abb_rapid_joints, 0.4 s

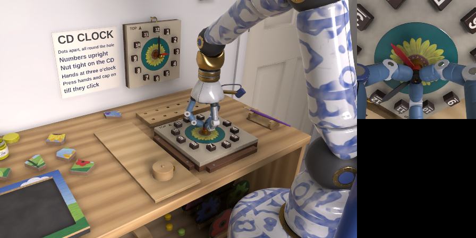R joints -51 14 -53 117 14 55 -117, 429 21 51, 0 0 -100, -29 96 0, 10, tips 0 -14 132, 11 6 132, -11 5 132. Torso joints 378. Base. Camera -166 559 489, 71 -53 -46, -58 -81 3
MoveAbsJ [-50.7,13.9,-53.3,117.5,13.5,54.9,-116.7], vmax, fine, tool0;
g_MoveTo 9.9;
Set_thumb [0.0,-14.0,131.8];
Set_index [11.2,6.2,131.6];
Set_middle [-10.8,5.2,131.8];
Set_torso [377.9];
Set_base [0.0,0.0,0.0];

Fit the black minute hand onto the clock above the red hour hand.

g_MoveTo 8.4;
Set_thumb [0.0,-14.1,131.8];
Set_index [11.3,6.2,131.7];
Set_base [0.0,0.1,0.0];
